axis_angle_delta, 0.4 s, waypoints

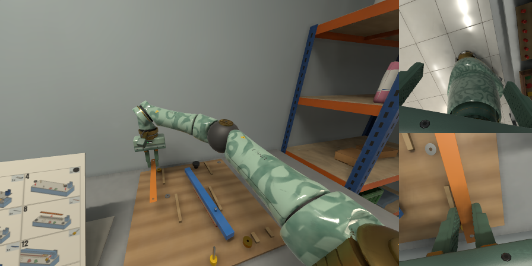R 691 -272 111, 1 0 -100, 47 88 0, 19. L 331 350 63, -7 -1 -100, 49 -87 -3, 110. Base. Head -46 20. Camera 223 -67 421, 65 -67 -35, -72 -70 0

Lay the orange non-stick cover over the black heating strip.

right position: -8.0 -12.0 2.6; rotation: 0.55 0.32 -0.77 0.8; gripper: 1.3
left position: 0.0 0.0 0.0; rotation: 0.97 -0.24 -0.01 0.1
